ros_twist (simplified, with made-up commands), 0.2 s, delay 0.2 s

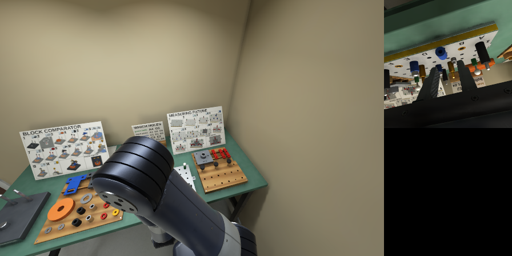R 334 194 40, 77 2 -64, -3 100 0, 34. Base. Camera 24 133 706, 76 -20 -61, -25 -97 0

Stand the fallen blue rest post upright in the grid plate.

twist: {linear: {x: 0.005, y: 0.001, z: -0.065}, angular: {x: 0.00, y: 0.00, z: -0.04}}
gripper: {position: 0.034}
cmd_vel: {linear: {x: 0.000, y: 0.000}, angular: {z: 0.00}}
